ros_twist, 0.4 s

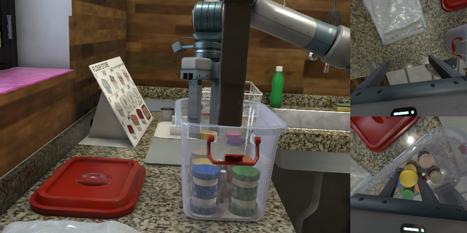R 530 159 162, -2 15 -99, -60 -79 -10, 58. L 481 556 310, 0 0 -100, 0 -100 0, 128. Base. Camera 485 1005 392, 13 -96 -23, -99 -14 4

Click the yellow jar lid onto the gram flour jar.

right_twist: {linear: {x: 0.000, y: -0.001, z: -0.084}, angular: {x: 0.02, y: 0.00, z: 0.00}}
right_gripper: {position: 0.048}
left_twist: {linear: {x: 0.000, y: 0.000, z: 0.000}, angular: {x: 0.00, y: 0.00, z: 0.00}}
left_gripper: {position: 0.128}
cmd_vel: {linear: {x: 0.000, y: 0.000}, angular: {z: 0.000}}
